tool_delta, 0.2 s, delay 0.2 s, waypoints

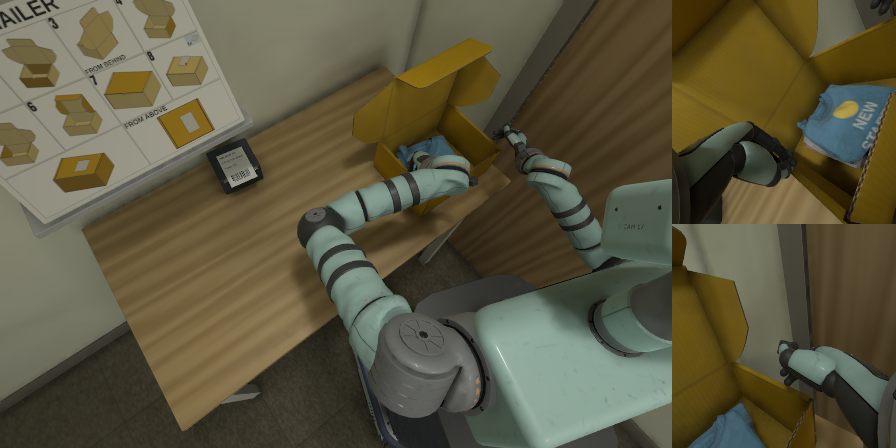R 442 745 598, -63 59 51, 63 0 78, 0, tips 40 72 62, 17 71 104, 3 66 105. L 232 766 499, -4 100 7, 24 7 -97, 0, tips 12 -41 102, 18 -44 105, 3 -40 105. Base. Camera 897, 3 91 42, 100 -3 0

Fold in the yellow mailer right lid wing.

R490498496509508494500t500499500i500501500m500500500 L499499504499499500501t501497499i499507498m501501499 B501500499
